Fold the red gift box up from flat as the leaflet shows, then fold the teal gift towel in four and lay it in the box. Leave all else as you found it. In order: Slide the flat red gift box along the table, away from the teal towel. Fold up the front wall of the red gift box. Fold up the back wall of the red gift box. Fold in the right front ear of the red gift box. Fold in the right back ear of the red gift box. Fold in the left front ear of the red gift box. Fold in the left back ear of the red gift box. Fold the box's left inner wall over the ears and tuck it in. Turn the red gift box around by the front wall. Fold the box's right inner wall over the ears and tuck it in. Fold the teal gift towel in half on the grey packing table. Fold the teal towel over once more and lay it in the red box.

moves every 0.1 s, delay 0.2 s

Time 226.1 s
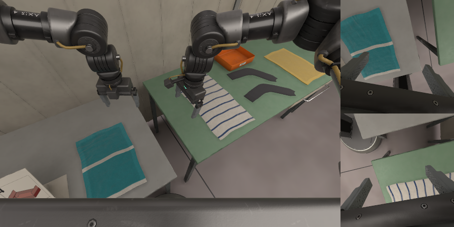C555 R517621342492600500451496587110e582532325 L453621343500600500600500499110e404529324 E500555

B500500573
B500500568
B500500563
R501500499 B500500556
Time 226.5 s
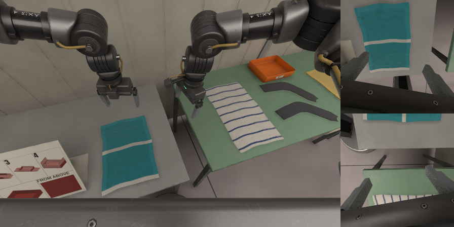C555 R517621342492600500451496587110e579532328 L453621343500600500600500499110e401529321 E500555

B500500551
B500500545
L502499500 B500500539
R501500500 B500500531
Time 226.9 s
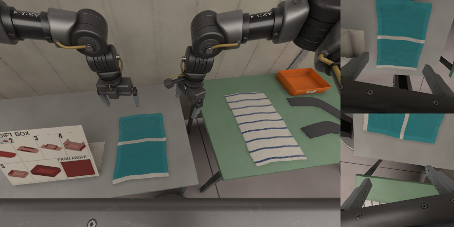C555 R517621341492600500451496587110e581532327 L453621343500600500600500499110e402529323 E500555

B500500524
R502500500 L501500500 B500500517
L502500500 B500500509
hold
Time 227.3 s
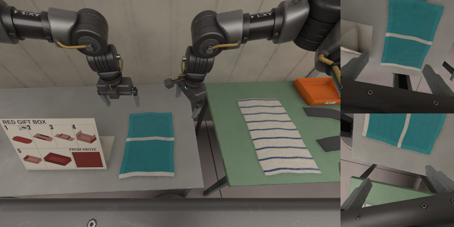C555 R517621342492600500451496587110e580532327 L453621343500600500600500499110e402529322 E500555

hold
hold
hold
hold
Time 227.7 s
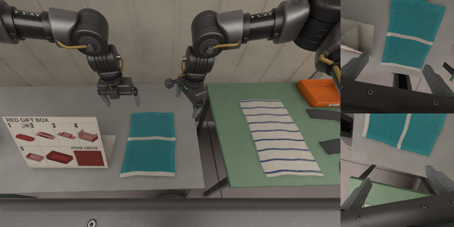C555 R517621342492600500451496587110e579532328 L453621343500600500600500499110e401529321 E500555

hold
R500503500 L500503500
R500508500e500508500 L500508500e500508500
R500515500e500515500 L500515500e500515500
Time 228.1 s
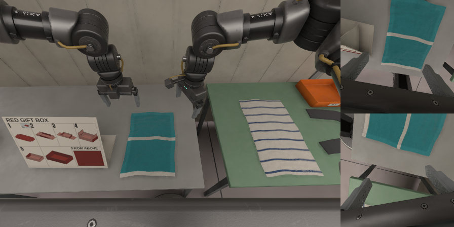C555 R517621342492600500451496587110e579532328 L453621343500600500600500499110e401529321 E500555

R500522500e500522500 L500521500e500522500
R500527500e500526501 L500526500e500526501
R500526500e500525501 L500526500e500525501
R500523500e500523500 L500524500e500522500
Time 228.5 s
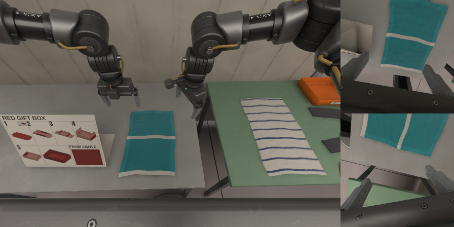C555 R517622342492600500451496587110e579532328 L453621343500600500600500499110e401529322 E500555

R500521500e500522500 L500522500e500522500
R500521499e500521500 L500521499e500522500
R500520499e500520500 L500520499e500521500
R500520500e500520500 L500520500e500520500
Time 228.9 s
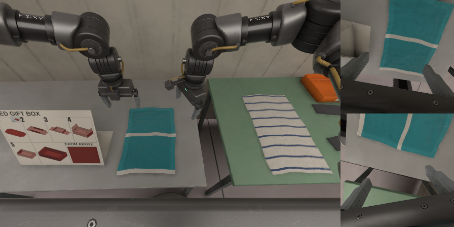C555 R517623342492600500451496587110e579534328 L453623343500600500600500499110e401531322 E500555

R500520500e500520500 L500520500e500520500
R500520500e500520500 L500519500e500519500
R500519499e500520500 L500519500e500519500
R500519499e500519500 L500518500e500519500
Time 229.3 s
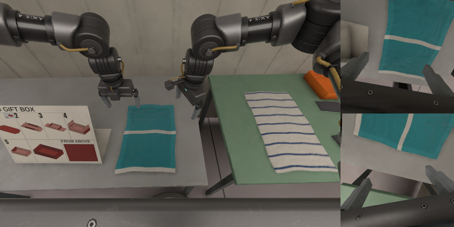C555 R517623342492600500451496587110e579534328 L453623343500600500600500499110e401531322 E500555

R500518500e500518500 L500518500e500519500
R501519500e500519500 L500519500e500519500
R500518500e500519500 L500519500e500519500
R500518500e500519500 L500518500e500518500
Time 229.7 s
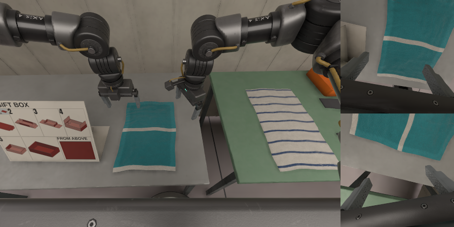C555 R517623342492600500451496587110e579534328 L453623343500600500600500499110e401531322 E500555

R500517500e500517500 L501517500e500517499
R500517500e500518499 L500517499e500518499
R500516499e500517499 L500516499e500518498
R500510500e500512499 L500510500e499512499
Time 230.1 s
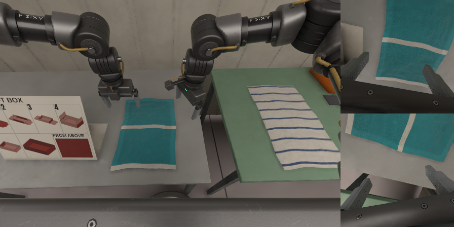C555 R517622342492600500451496587110e579533328 L453622343500600500600500499110e401530322 E500555

hold
hold
hold
hold
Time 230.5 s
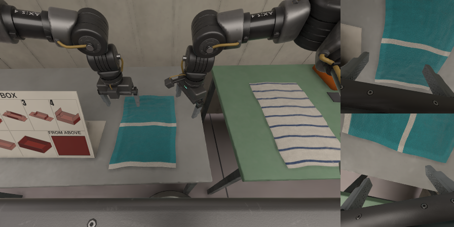C555 R517621342492600500451496587110e579532328 L453621343500600500600500499110e401529321 E500555

hold
R491503491500493499494 L505504509503500500492
R483506483501485499488 L511507519506500500483
R476508477501480499500 L514510525508500500500
R476508477501480499494 L514510527508499500475
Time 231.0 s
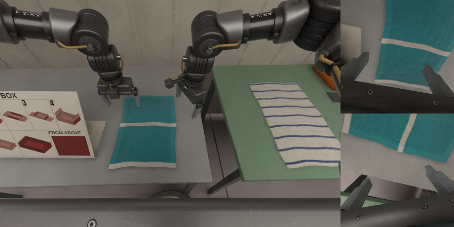C555 R516621340492600499446496584099e576533328 L454622345500600502600500499110e403530322 E500555

R476507477501480499500 L514510527508499500500
R477507477501480499493 L515510526508500500467
R477507477501480498500 L514509526508500500500
R477508477501480498494 L514509526508500500479
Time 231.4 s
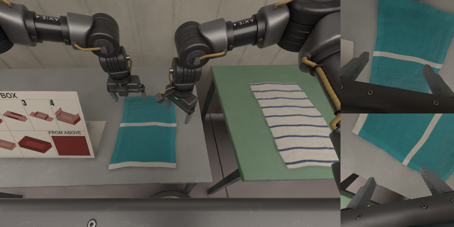C555 R507624331494600499426496567086e566533329 L460625355500599512600500500096e409534325 E500555

R477508477501480498500 L514509526508499500500
R477507478501480499494 L514509526509499500492
R477507478501481499500 L514509526509500500500
R477507478501481499493e468498494 L513511524508500500500
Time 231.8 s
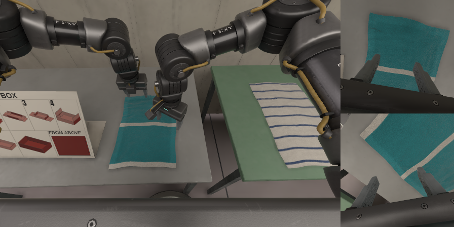C555 R499627324496600499412497548079e557534329 L464629364500598521600500500068e414536327 E500555

R477507477501480499500e467500493 L511516518505500500500
R476507478501480499494e467500492 L507523512
R476507477500480499500 L505527508
R477509479500482499500 L504528507
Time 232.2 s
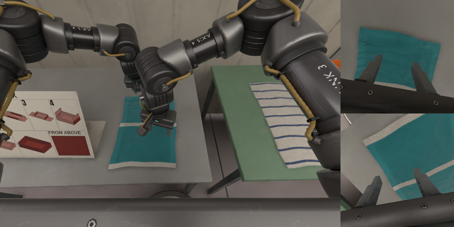C555 R489630314498600500402499520060e542534326 L470634374499595530600501500060e421542329 E500555

R476520481500488499500 L505528507
R474533485 L505527506e511517502
R473541487500499500500 L503518504
R474540489
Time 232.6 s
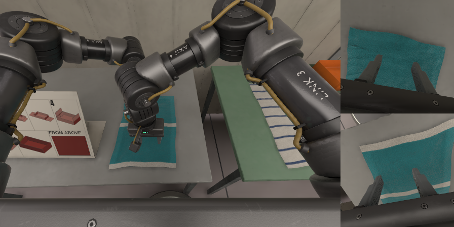C555 R480636307500600500400500500060e530540323 L471645377499595530600501500060e425550331 E500555

R483526493e483525493
Re494515497
R500501500
hold
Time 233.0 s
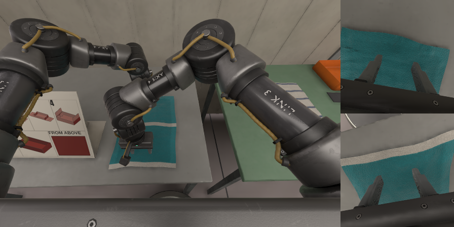C555 R472648303500600500400500500060e522549320 L472648377500595531600500500060e426551331 E500555

hold
hold
hold
R499499500 L500499501
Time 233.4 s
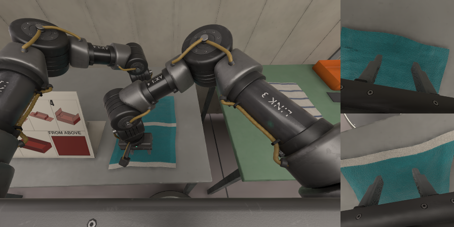C555 R471648303500600500400500500060e522550320 L472648377499595531600500500060e426551330 E500555

R499499501
L500500501
hold
hold
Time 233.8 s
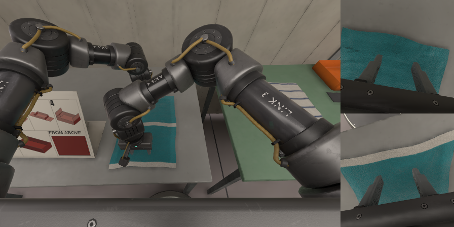C555 R471648303500600500400500500060e522550320 L472648378499595531600500500060e426551331 E500555

hold
R500510499e499511500 L500509500
R500521499e499524500 L500519500
R500528500e500529499 L500526499
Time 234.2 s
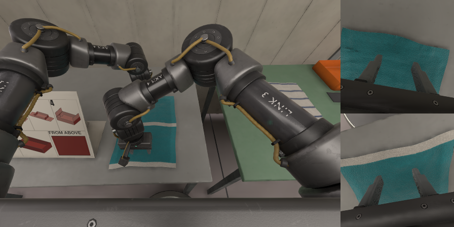C555 R471649304500600500400500500060e522551320 L472649378500595531600500500060e426552331 E500555

R501527501e501528499 L500526500
R500519501e499519498 L500519501
R500514499e499516498 L501514499
R500509499 L501508499
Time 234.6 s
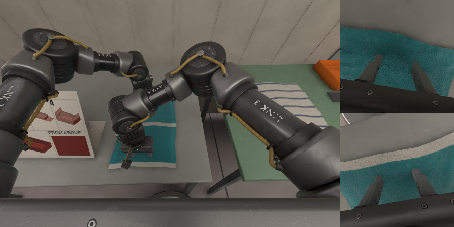C555 R471659303500600499400500500060e522561319 L472658378499595530600501500060e428558330 E500555

R500508500 L500507499
R500505500 L499505500
hold
hold
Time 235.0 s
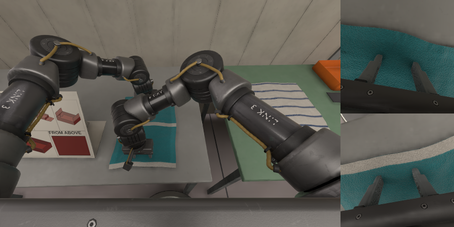C555 R471661304500600500400500500060e522564320 L472661378500595531600500500060e428560331 E500555

R500503500500500500494 L499503500500500500494
hold
hold
hold
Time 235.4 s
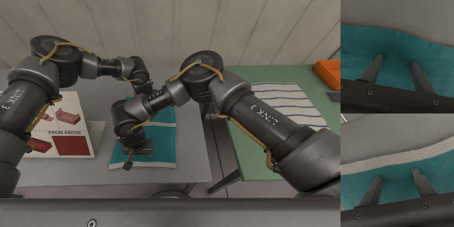C555 R471661304500600500400500500055e522564320 L472661378500595531600500500054e428560331 E500555

hold
hold
R500503500500500500494 L500503500500500500494
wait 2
L499503500499500500497
